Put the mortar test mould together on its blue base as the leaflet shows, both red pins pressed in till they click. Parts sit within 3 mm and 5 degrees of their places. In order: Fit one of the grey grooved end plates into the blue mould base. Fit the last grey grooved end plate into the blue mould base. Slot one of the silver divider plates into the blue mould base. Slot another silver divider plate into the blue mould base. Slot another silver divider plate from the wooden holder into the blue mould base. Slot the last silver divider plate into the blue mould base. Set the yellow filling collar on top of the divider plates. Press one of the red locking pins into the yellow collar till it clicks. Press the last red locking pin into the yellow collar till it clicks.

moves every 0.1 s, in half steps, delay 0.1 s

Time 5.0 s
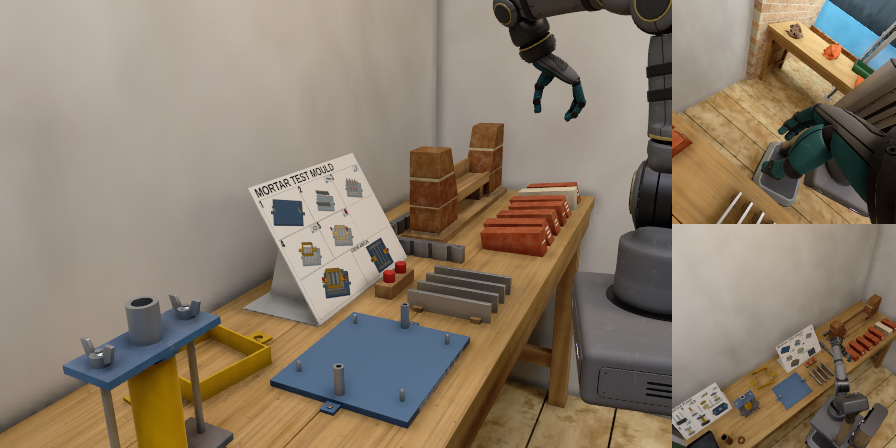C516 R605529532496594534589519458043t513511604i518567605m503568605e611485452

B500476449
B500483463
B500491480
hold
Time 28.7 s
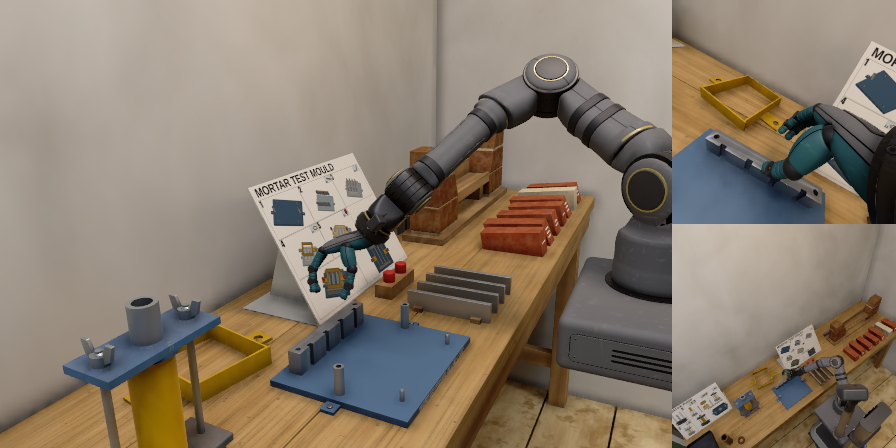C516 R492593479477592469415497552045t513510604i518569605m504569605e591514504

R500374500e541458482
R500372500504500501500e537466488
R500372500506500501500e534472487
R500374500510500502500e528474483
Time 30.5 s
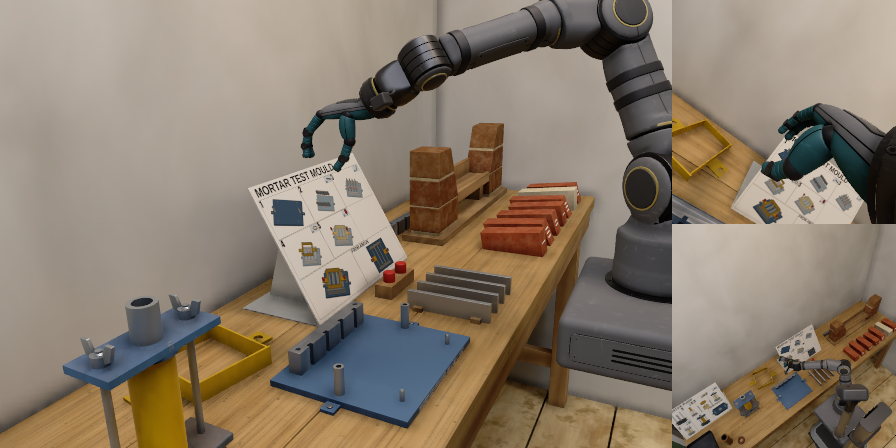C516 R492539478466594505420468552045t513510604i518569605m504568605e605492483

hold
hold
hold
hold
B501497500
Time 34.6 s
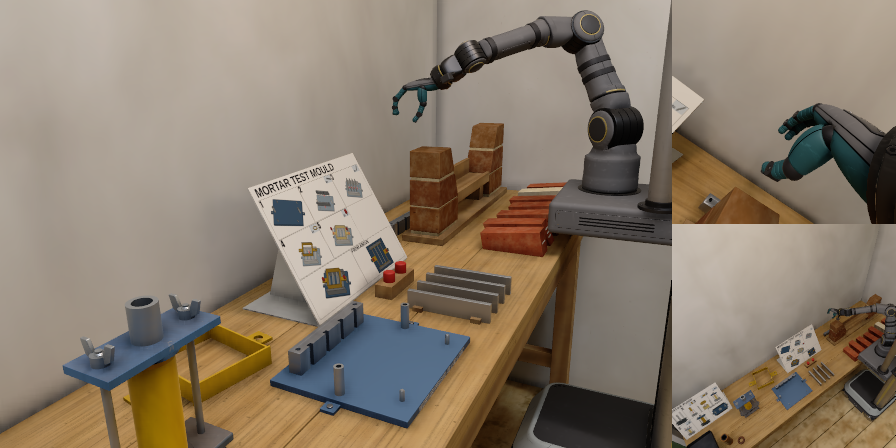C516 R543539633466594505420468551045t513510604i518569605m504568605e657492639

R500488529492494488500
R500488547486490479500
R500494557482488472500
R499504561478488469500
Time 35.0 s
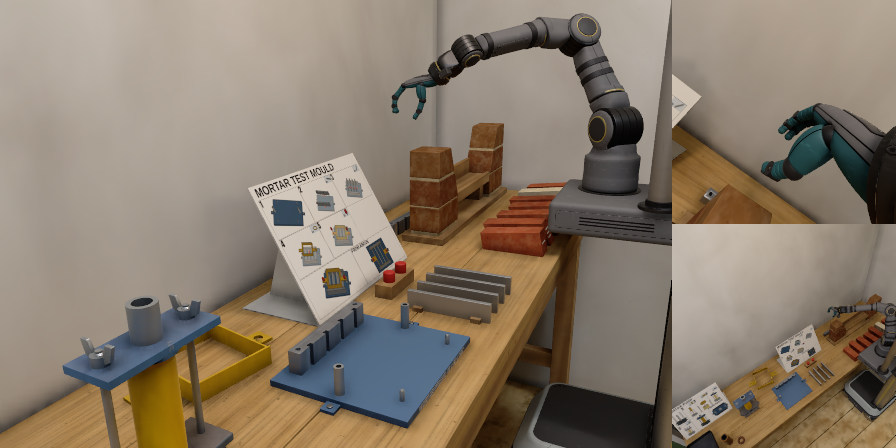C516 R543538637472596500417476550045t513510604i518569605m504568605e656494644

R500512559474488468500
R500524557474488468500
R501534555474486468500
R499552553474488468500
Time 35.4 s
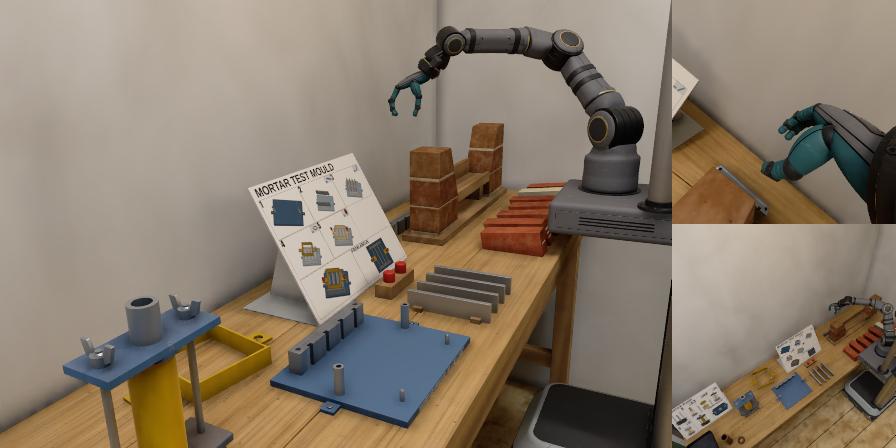C516 R544539647492598484411500545045t513510604i518569605m504568605e650504654

R498568549472488467500
R499590543474490470500e446574523
R499608535475490472500
R500618527480494477500
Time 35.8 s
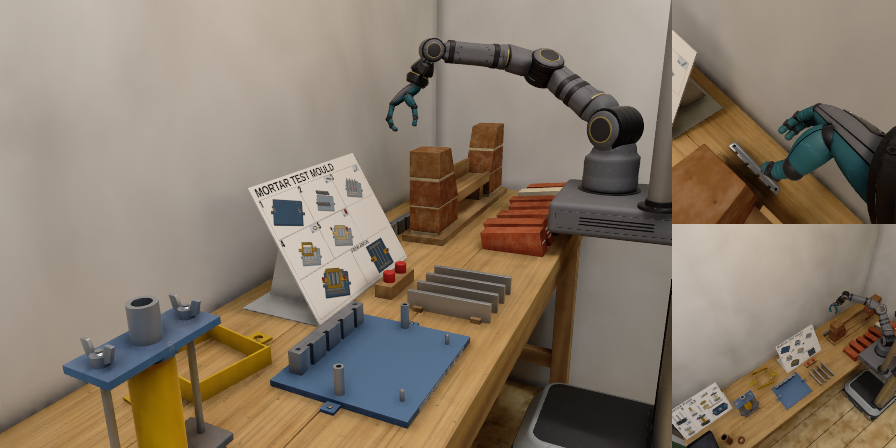C516 R544551656513594468410525536045t513510604i518569605m504568605e640516659

R500624520483496482500
R501624516488496487500
R499624512490496490500e485566513
R500624508
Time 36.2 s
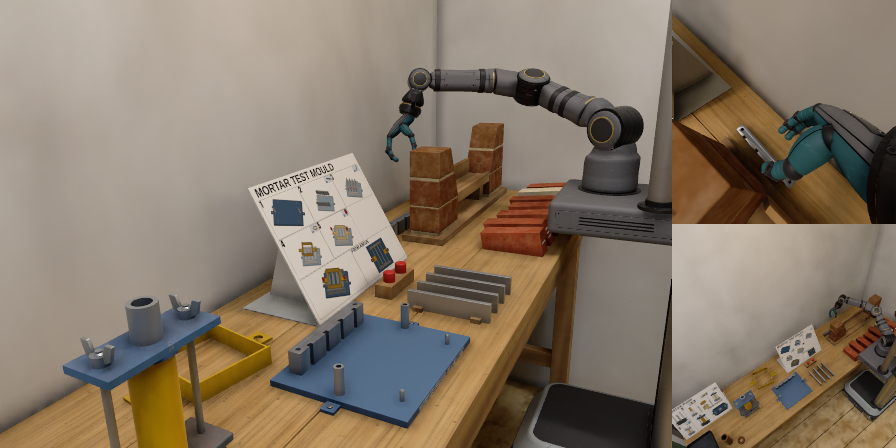C516 R545573660526587458413540529045t513510604i518569605m504568605e634528662

R501624506495500495500
R501618504
R500610502
R500590500500500500500
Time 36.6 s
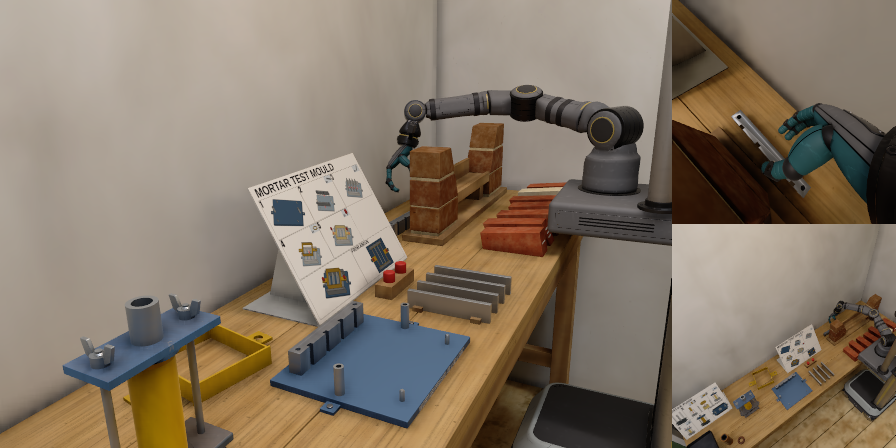C516 R545595661530584455415545526045t513510604i518569605m504568605e631539663

R500566500
R500536500
hold
hold
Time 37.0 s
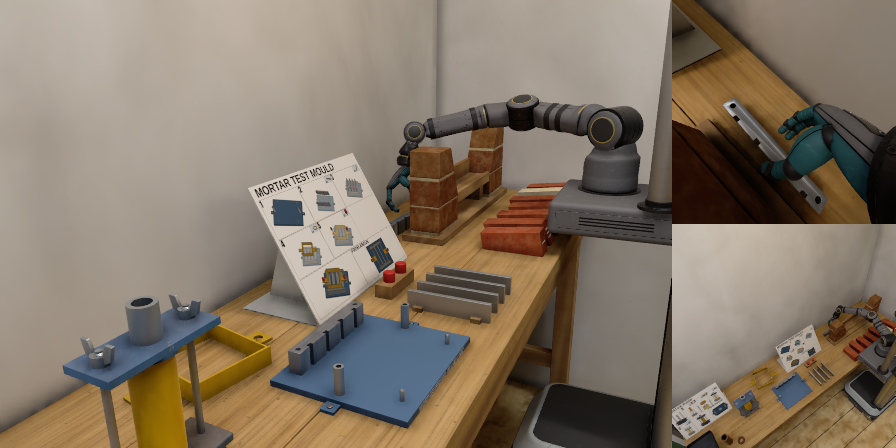C516 R545609661530584455415545526045t513510604i518569605m504568605e630545663

hold
hold
hold
R502498500
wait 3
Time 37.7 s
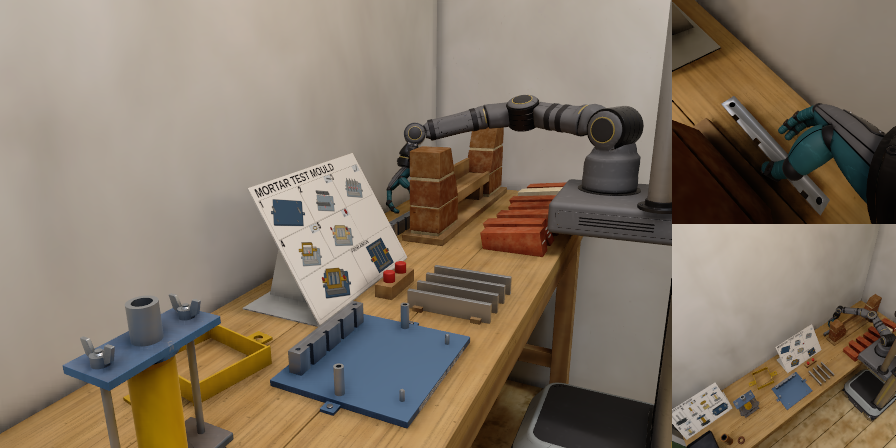C516 R545609661530584455415545527045t513510604i518569605m504568605e630545664

R502512500
R502526500e500520502
R502538500
R500538500
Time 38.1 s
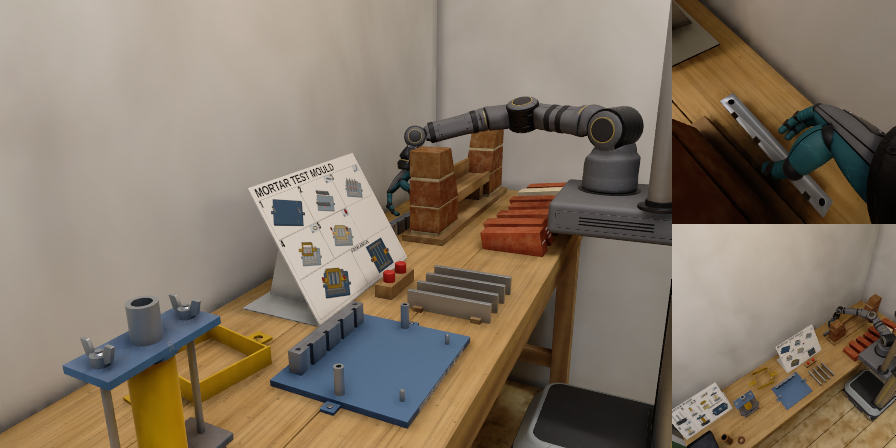C516 R545612661530584455415545526045t513510604i518569605m504568605e630546664

R500536500
R500530502
R502518502
hold
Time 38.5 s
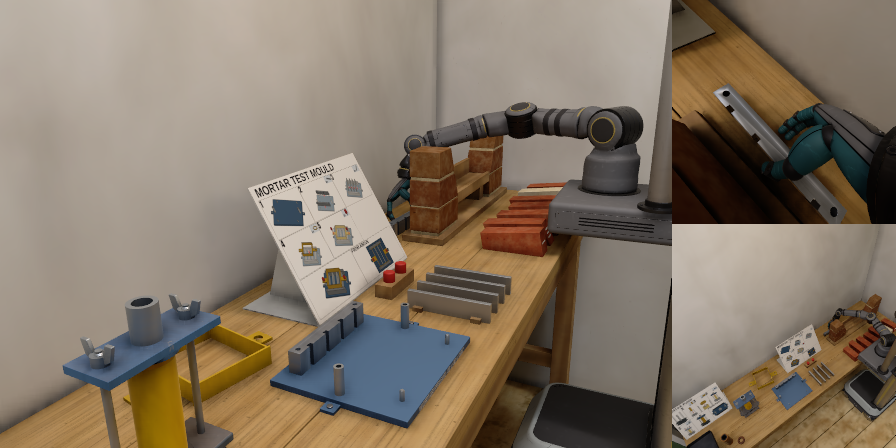C516 R545618661530584455415545526045t513510604i518569605m504568605e630550663

hold
hold
Rt501514501i500488500m500489501
Rt501519500i501490501m499488500
Rt503529494i500482497m500483495
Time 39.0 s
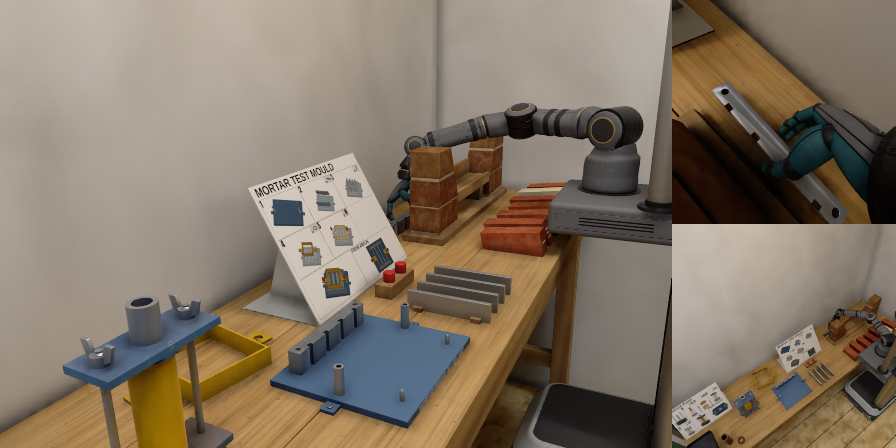C516 R545619661530584455415545526042t513512604i518566606m504567605e630550663

Rt502496499i500483495m500483493
Rt502506499i499483494m501484492
Rt502522496i499483494m501485492
Rt501528495i498484493m501485491
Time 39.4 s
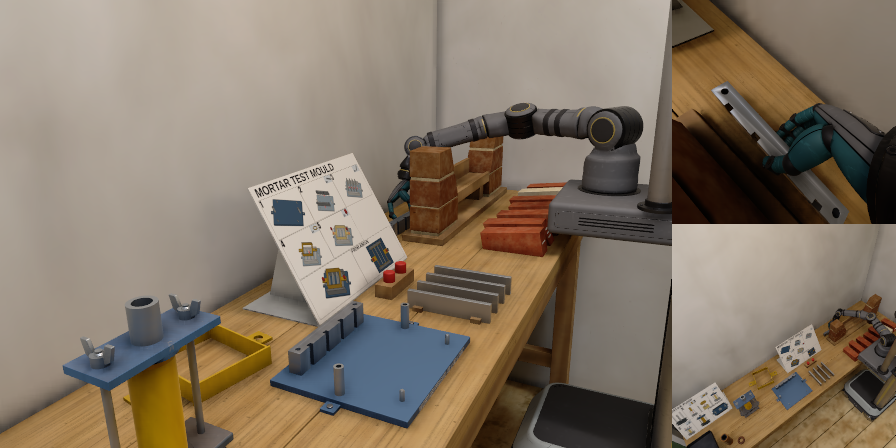C516 R545619661530584455414544527025t515514605i519553604m503552602e630550663

Rt499529495i498484493m501486491
Rt497528494
R503500497t496528494
Rt496529493
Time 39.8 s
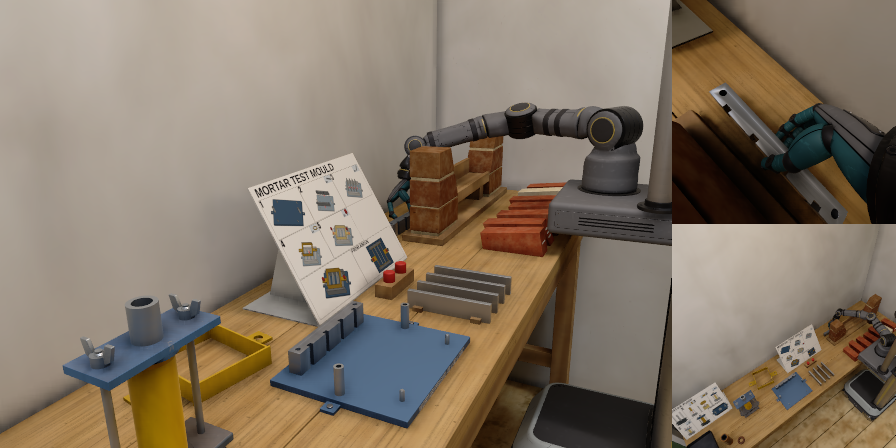C516 R545618661529584455414544527023t515515606i519551604m503550600e630550664

Rt495529493
hold
R502500498
R498498502502500502500
R491498506503504507500
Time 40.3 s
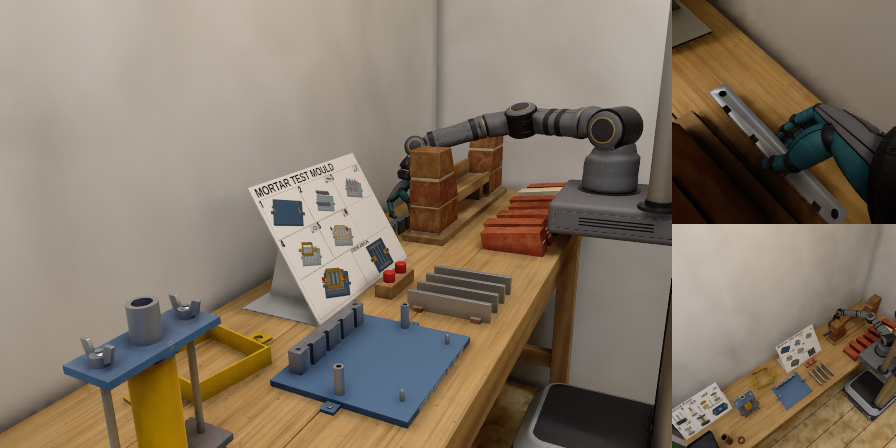C516 R545618661529585455414544528023t514514606i519551604m503549600e630550663

R485498511506506511500
R481500514507506514500
R480504516507506514500
R478504516507508514500
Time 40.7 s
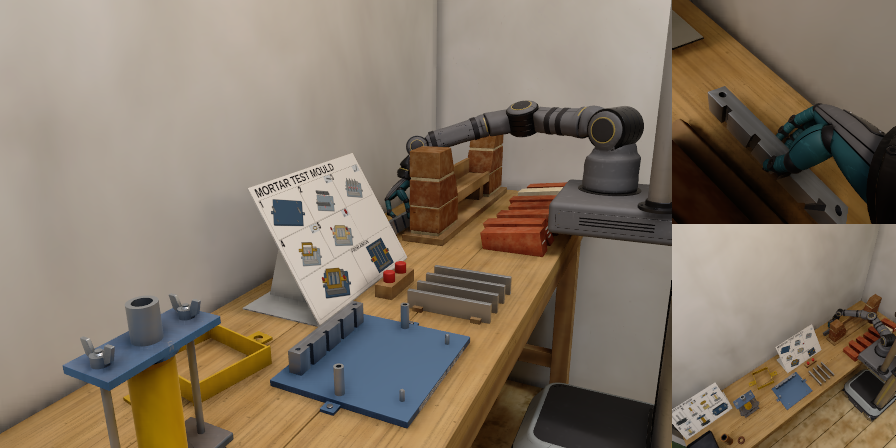C516 R542618662521588458413537532019t512514606i519547602m503545598e631549664

R476506517509510514500t503529494m501491494
R476506517509510516500t505529494i498489494m501491493
R476508517509508516500t507530493m501490492
R476508517507508516500i499490494
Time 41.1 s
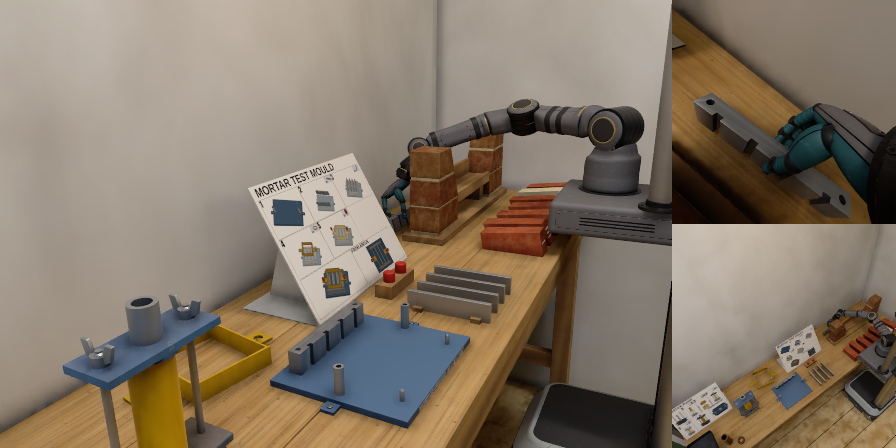C516 R538618665512591461412528539018t511512607i518543601m504543597e631548665

R476508517507510516500
R476508515507510516500t504533493i499491495
R479508514507508514500t502534493i496491494
R483508511506508511500t499535493i495492495m501492493
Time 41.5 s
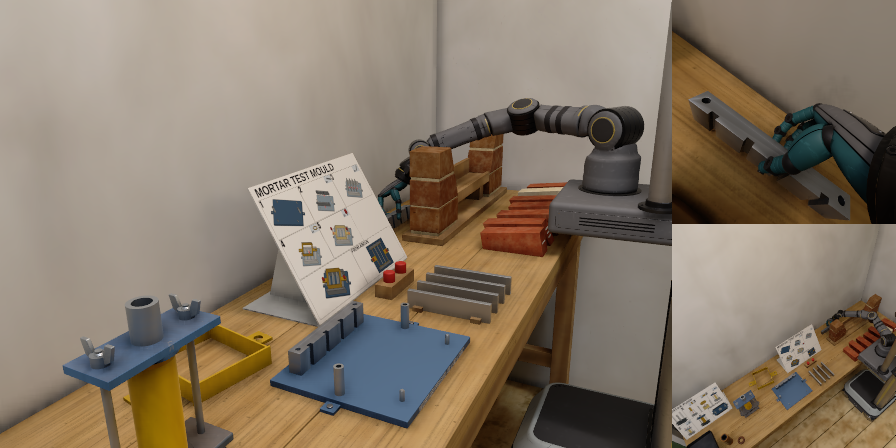C516 R534618668501593465412518544019t516510606i522541599m504541595e632547665

R488508508m501491492
Rt499534493e502512502
hold
hold
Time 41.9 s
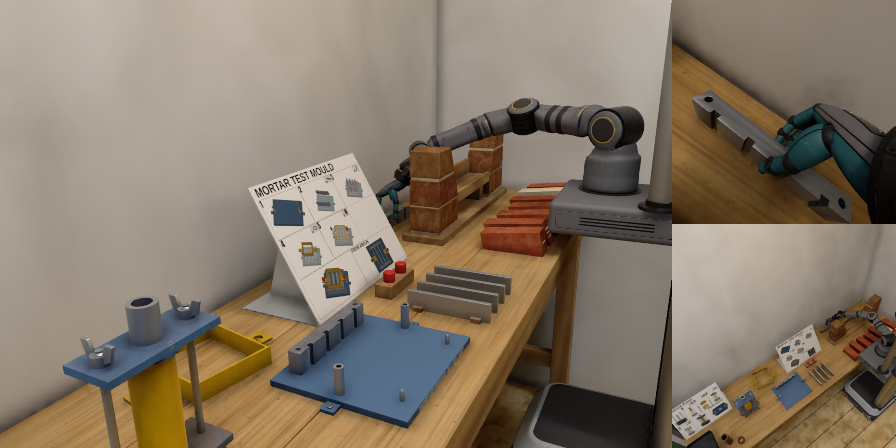C516 R532619669497594466413514547018t515510606i518541599m504541594e632547665

hold
Rt499526496i499494497m501493495
Rt499509500i500498499m500497498
R497506503t500499500i500501500m500501500
Rt500499500
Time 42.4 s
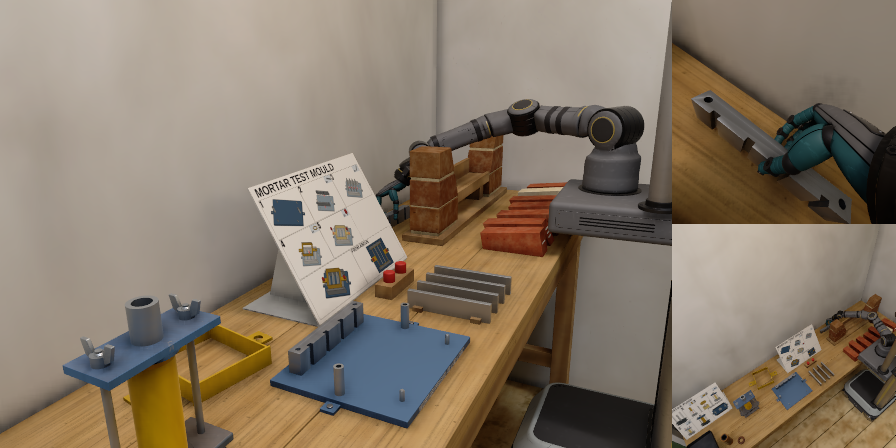C516 R532619669497594466413514547020t515508606i519541599m503541594e632548665

Rt497496499i499512506m500514512
Rt497506500i499506505m500511511
R502502498t498517499i498499501m500506507
R507502495t497503499i499517502m500516503
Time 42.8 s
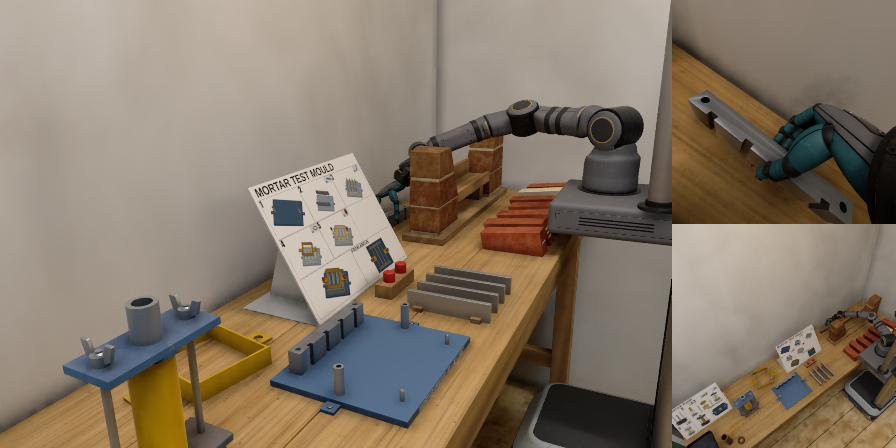C516 R532619669497594466413514547033t515504606i518549604m503551604e632548665

R510502492500502502500t498507498i500520502m500516501
R510500492t498504498m500515501
R510498490500502500500t499503499
R510498490500502500500t499500500i500503500
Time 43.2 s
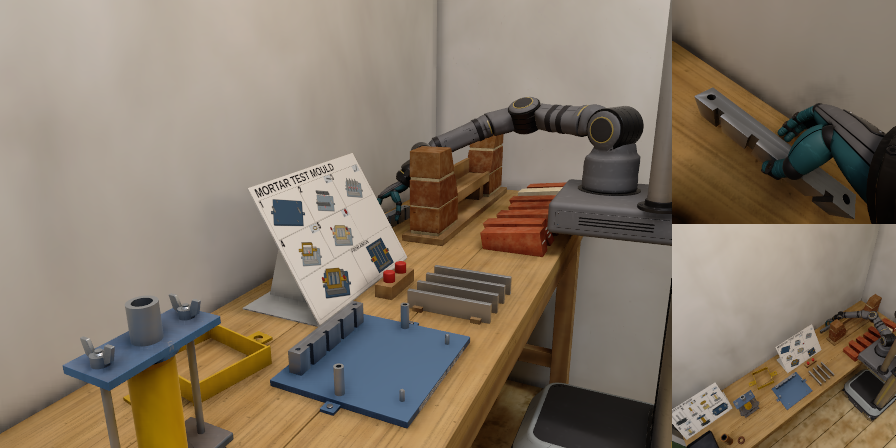C516 R533620667496594466413513548041t513512604i518566606m503567605e633547666

R508498493t500498501
hold
hold
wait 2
R500500502499498496500t500503500i500498500m500499500
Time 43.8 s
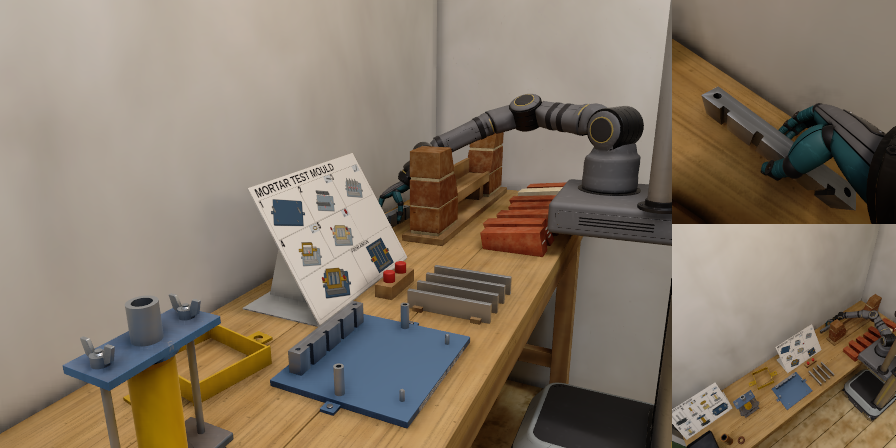C516 R535619666495594467414513549045t512510605i518568606m503568605e634545666

R498500502496494491500t501513498i500492499m500496499
R498502502493492486500t500505500i500497500m500498500
R498502500491490486500t500499500i500501500
R498502500492492488500i500503500
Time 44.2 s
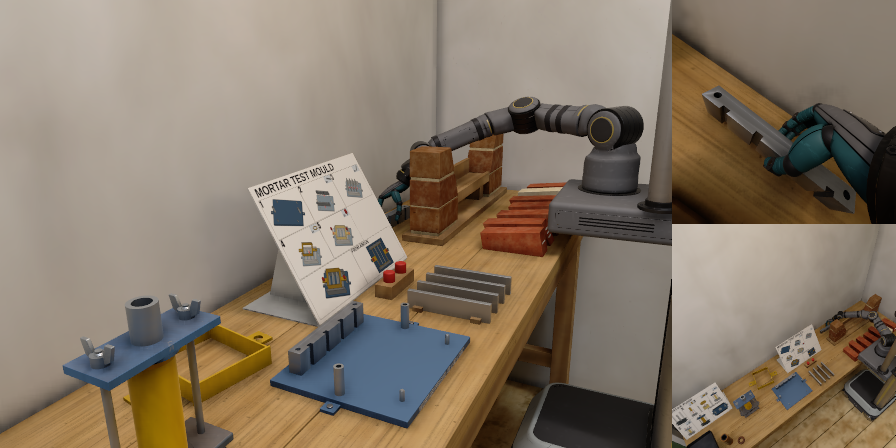C516 R534619666501593464413518546033t513518604i517563605m503565605e632547665

R500500502494492491500
R500500500
hold
hold
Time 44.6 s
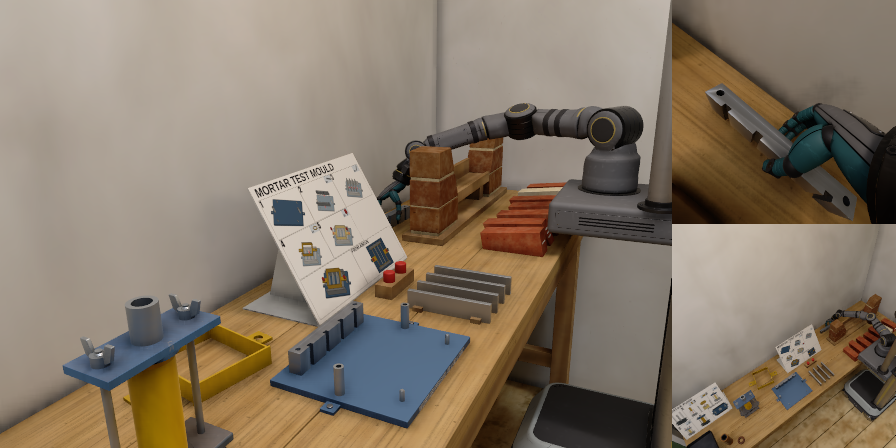C516 R534620666508592461412526541040t513513605i518565605m503566605e629551663

hold
hold
Rt502514500i500490501m500489500
Rt503523497i501486498m500486497
Rt505532490i501482496m500483494
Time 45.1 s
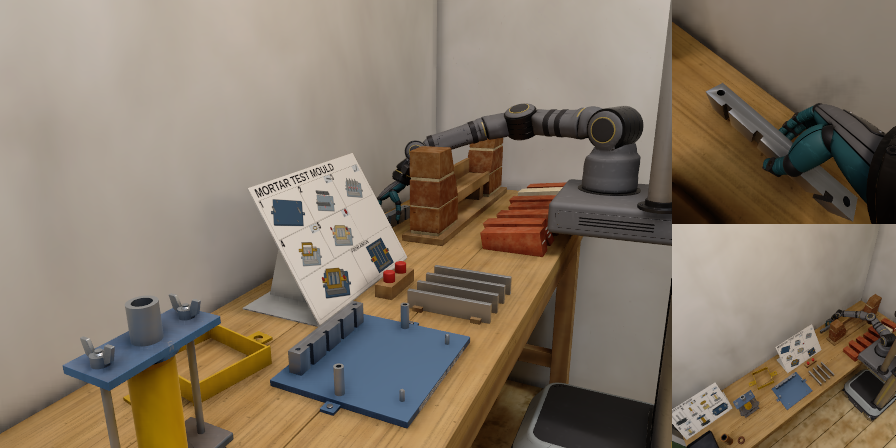C516 R534620666509592461412526541030t513519605i518561606m503561605e629551663

Rt502510497i500483494m501484492
Rt502516498i499483494m501485492
Rt504528490i499483494m501485492
Rt503531489i499484493m500485491
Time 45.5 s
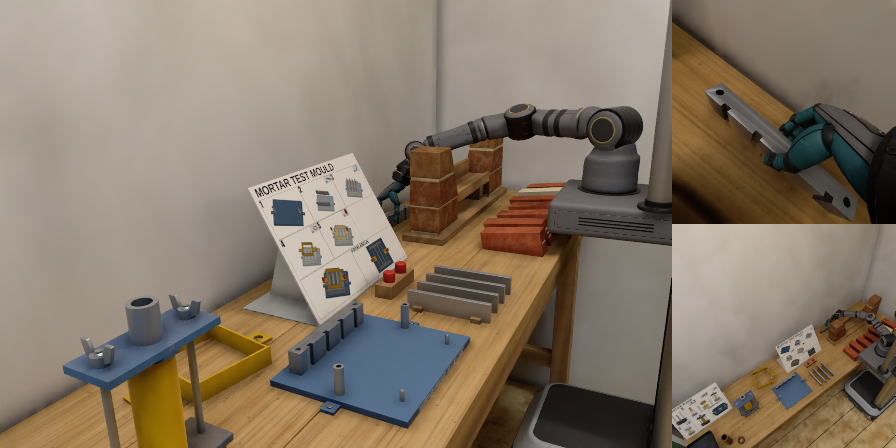C516 R534620666508592461412526541020t515520606i519553604m504552602e629551663

Ri498484493
R502498498498500498500
Rt501530488
hold
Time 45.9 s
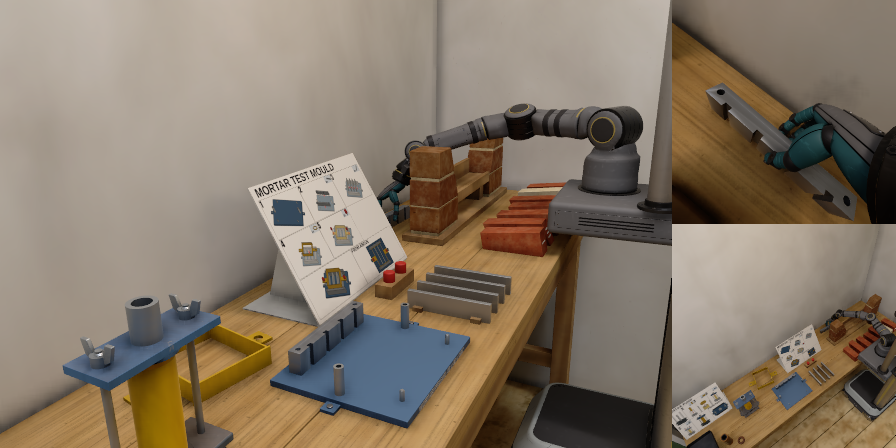C516 R534620666508592461412526541018t515522605i520553604m501552602e629551663

Rt501529489
hold
R502498498
R502492498
R502486498
R502480498
R502474498
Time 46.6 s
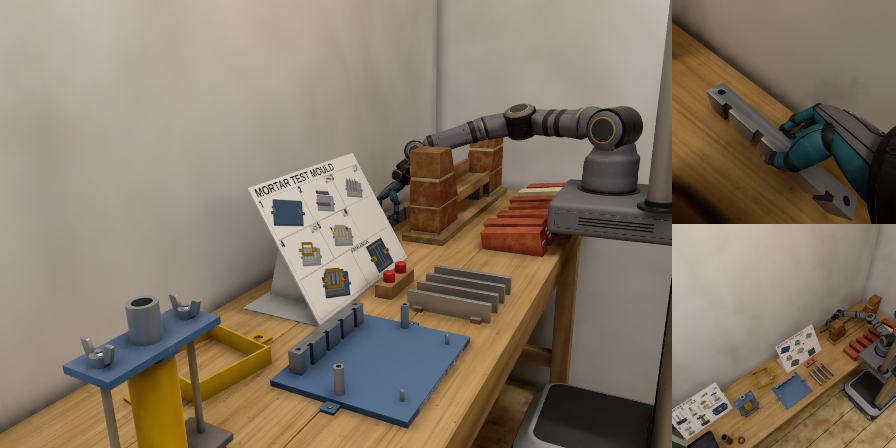C516 R534620666509591461413526541018t515522605i519554604m500552602e629550663

R502470500
R502466502
hold
R502474502
